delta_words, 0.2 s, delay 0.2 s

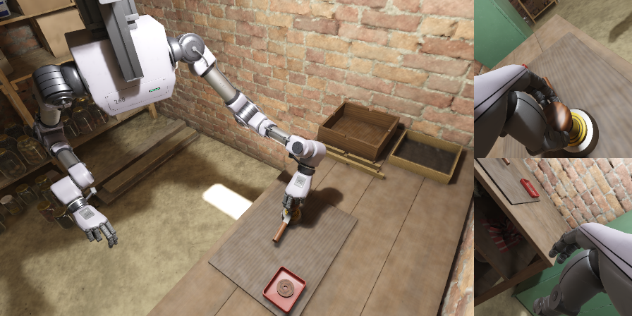R -527 845 556, 10 93 -35, 85 -26 -46, 66, tips 15 6 125, 24 87 125, 5 87 126, -11 40 66, -27 38 59. L 149 883 715, 0 100 1, 61 -1 79, 42, tips 16 -18 124, 23 -75 125, 5 -76 125, -12 -42 56, -28 -39 51. Base. Camera 982, -5 66 75, 100 8 0

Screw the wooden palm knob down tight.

R near 1 open 1t499500500i500500500r500500499l500500500 L right 2 down 2 near 2 cw 44 open 2t500501500i500499500m500499499r500501501l500500501 B500500500
